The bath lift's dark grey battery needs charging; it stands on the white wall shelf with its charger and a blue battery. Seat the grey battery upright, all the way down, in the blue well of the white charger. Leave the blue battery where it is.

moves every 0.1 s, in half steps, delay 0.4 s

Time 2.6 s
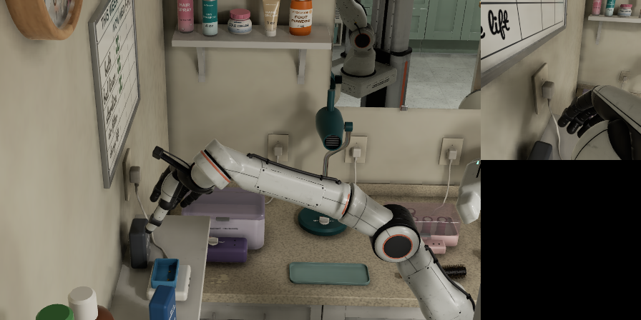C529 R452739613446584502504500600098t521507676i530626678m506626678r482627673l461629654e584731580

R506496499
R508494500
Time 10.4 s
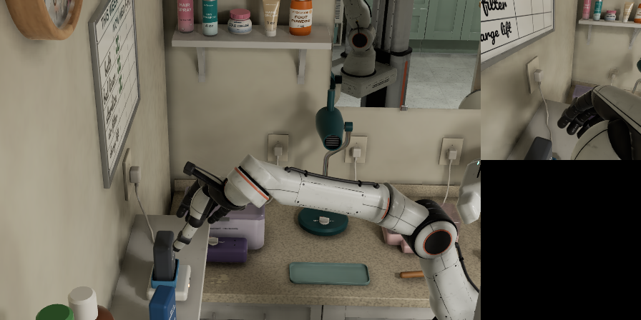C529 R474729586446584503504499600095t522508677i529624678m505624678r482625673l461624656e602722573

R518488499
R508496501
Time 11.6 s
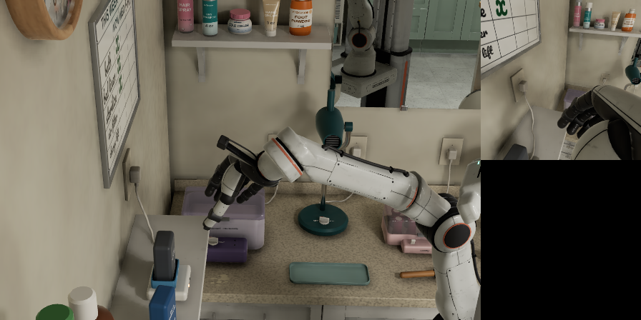C529 R486718586447585503504499600095t522508677i529624678m505624678r482625673l461624656e609720574

hold
hold
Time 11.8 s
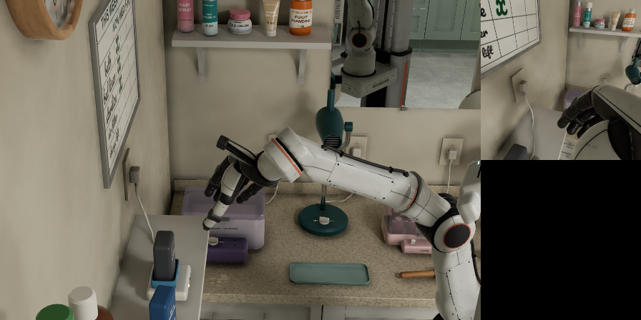C529 R486718586447585503504499600095t522508677i529624678m505624678r482625673l461624656e609720574

hold
hold
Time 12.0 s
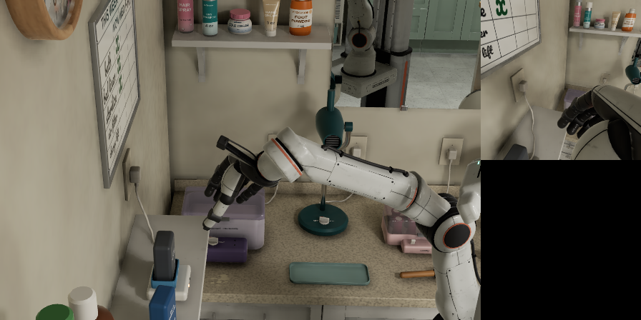C529 R486718586447585503504499600095t522508677i529624678m505624678r482625673l461624656e609720574

hold
hold
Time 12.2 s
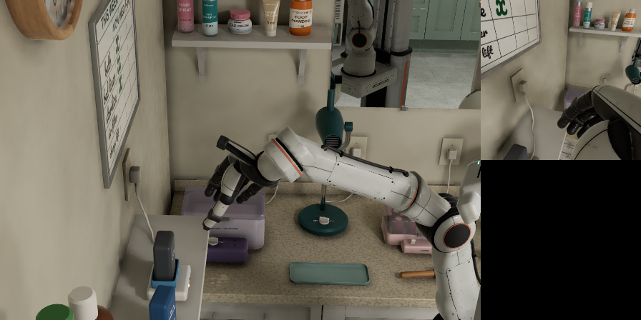C529 R486718586447585503504499600095t522508677i529624678m505624678r482625673l461624656e609720574

hold
hold
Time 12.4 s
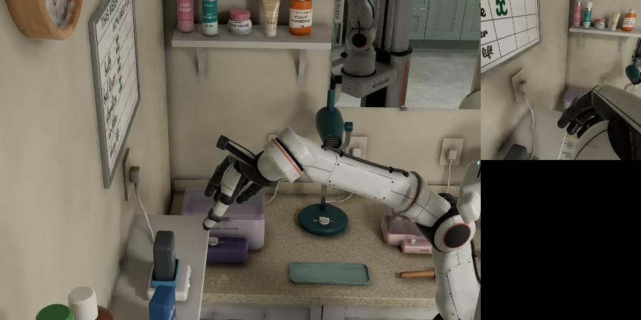C529 R486718586447585503504499600095t522508677i529624678m505624678r482625673l461624656e609720574

hold
hold
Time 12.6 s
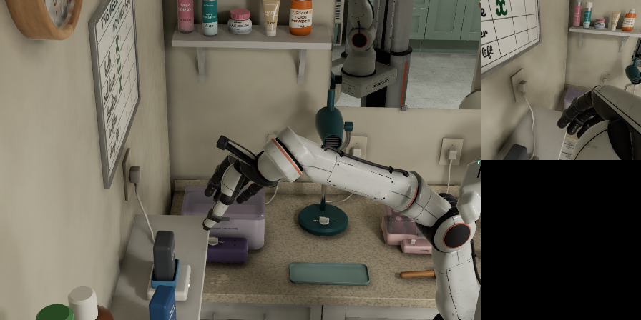C529 R486718586447585503504499600095t522508677i529624678m505624678r482625673l461624656e609720574

hold
hold
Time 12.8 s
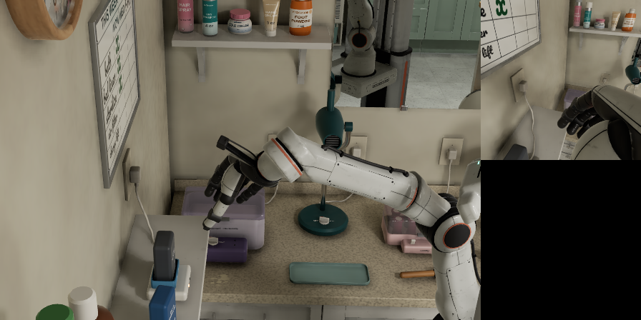C529 R486718586447585503504499600095t522508677i529624678m505624678r482625673l461624656e609720574

hold
hold
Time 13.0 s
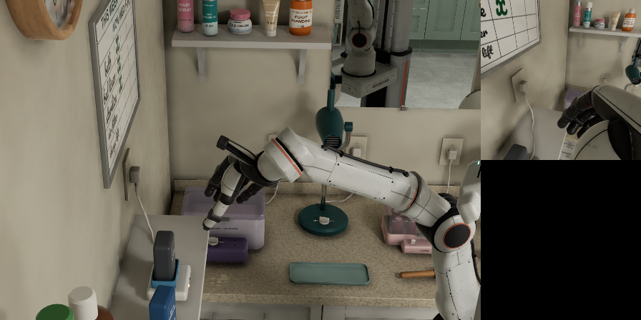C529 R486718586447585503504499600095t522508677i529624678m505624678r482625673l461624656e609720574

done
